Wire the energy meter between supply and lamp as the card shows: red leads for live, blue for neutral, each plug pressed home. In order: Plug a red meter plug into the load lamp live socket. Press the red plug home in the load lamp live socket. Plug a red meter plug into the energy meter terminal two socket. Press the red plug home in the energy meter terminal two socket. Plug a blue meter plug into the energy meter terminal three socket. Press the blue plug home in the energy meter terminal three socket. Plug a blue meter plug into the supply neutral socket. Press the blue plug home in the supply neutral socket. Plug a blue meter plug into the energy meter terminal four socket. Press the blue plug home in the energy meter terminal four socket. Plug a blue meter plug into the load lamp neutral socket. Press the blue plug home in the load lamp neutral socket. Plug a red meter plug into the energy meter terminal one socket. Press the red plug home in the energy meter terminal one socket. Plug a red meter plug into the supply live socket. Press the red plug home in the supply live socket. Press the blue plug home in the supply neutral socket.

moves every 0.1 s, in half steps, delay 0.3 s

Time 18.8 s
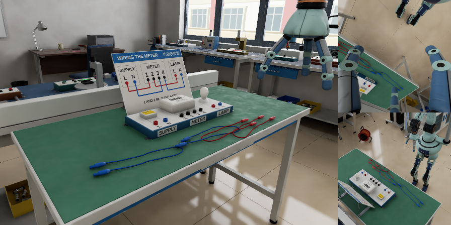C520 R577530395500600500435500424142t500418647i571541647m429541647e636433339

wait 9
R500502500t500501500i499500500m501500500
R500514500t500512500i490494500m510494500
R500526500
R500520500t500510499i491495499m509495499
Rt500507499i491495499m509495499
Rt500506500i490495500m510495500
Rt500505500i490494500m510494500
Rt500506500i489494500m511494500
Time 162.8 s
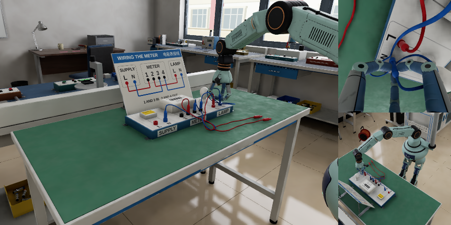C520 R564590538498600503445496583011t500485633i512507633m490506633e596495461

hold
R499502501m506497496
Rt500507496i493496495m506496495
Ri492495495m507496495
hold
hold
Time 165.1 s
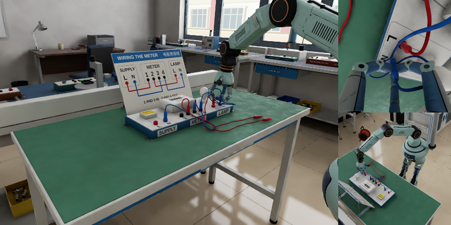C520 R565591537493599508445489583008t500486633i510507632m491505632e597489460

R500526503
R498526504
hold
hold
R500516503
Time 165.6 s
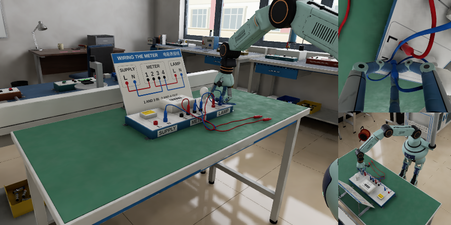C520 R565592537493599508445489583008t500486633i510507632m491505631e597491460

R500508503
R500504503
R500500503
hold
hold
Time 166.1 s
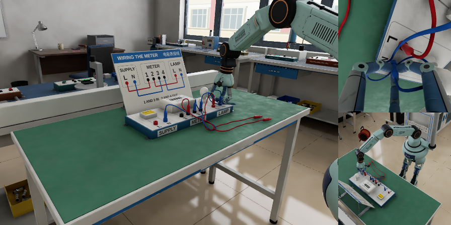C520 R565592537493599508445489583008t500486633i510507632m491505632e597491460

Rt500518486i479487480m520488480
Rt500509492i489493490m510494490
Rt500499498i502500498m498502498
Rt500495500i506503501m493504501
Rt500494500i507504501m492505502
Ri507503502
Rt500498500i505503501m497502501
Rt500501500
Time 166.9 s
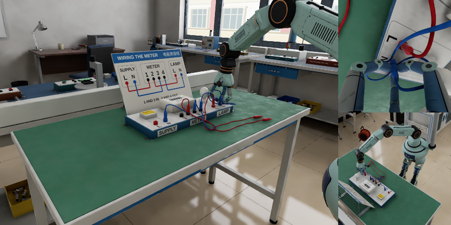C520 R565592538493599508445489583015t500483632i513508632m487507631e597490460

Rt500501500
hold
R500492500i498499500
R500476500
R506462495
R513456485
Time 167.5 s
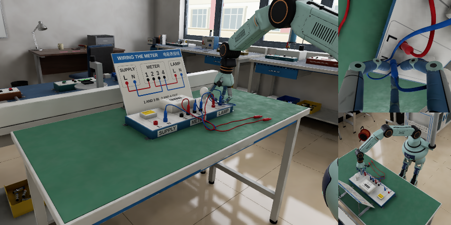C520 R565592538493599508445489583025t500481633i519511633m483510633e597490460

R525456477i499499500
R533458474
R536458474
R536456477
R530460480
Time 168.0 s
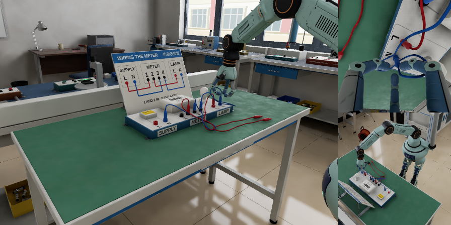C520 R568583535493599509445489583023t500481632i517510633m483510633e599481456

R525470485
R516480491
hold
hold
hold
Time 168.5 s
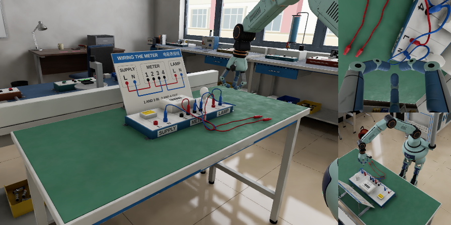C520 R576572529493599509445489583023t500481633i517509633m483510633e604469450

hold
hold
R503484497502488493500
R509472492503476486500
R519478479504466480500
